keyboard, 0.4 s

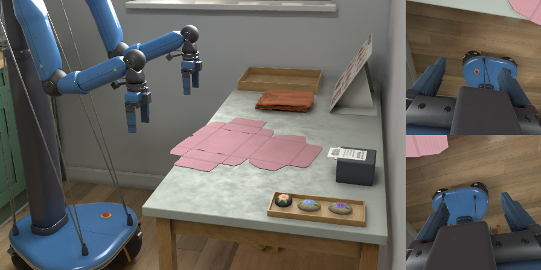R -237 650 1775, 0 100 0, -32 0 -95, 94. L -64 649 2191, 0 100 0, -32 0 -95, 94. Base. Camera 1530, -1 37 93, 100 3 0

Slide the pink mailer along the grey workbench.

B 3 -10 1.3
